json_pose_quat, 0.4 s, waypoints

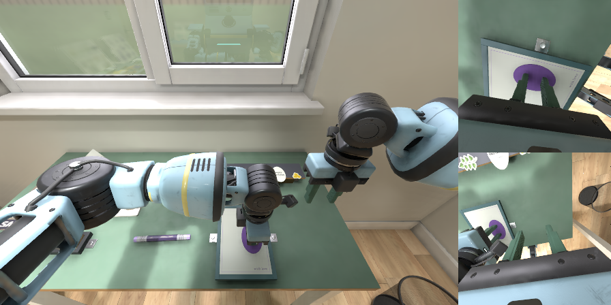R 469 -219 155, 0 0 -100, 0 -100 0, 45. L 438 -63 24, 1 0 -100, -100 -1 -1, 26. Base. Camera 224 0 500, 77 0 -64, 0 -100 0
{"right": {"position": [0.469, -0.219, 0.155], "rotation": [0.002, 1.000, 0.001, 0.000], "gripper": 0.045}, "left": {"position": [0.438, -0.063, 0.024], "rotation": [0.004, -0.712, 0.703, -0.003], "gripper": 0.026}, "base": [0.000, 0.000, 0.000]}

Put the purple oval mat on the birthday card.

{"right": {"position": [0.476, -0.217, 0.153], "rotation": [0.002, 0.999, 0.036, 0.000], "gripper": 0.083}, "left": {"position": [0.438, -0.063, 0.033]}}
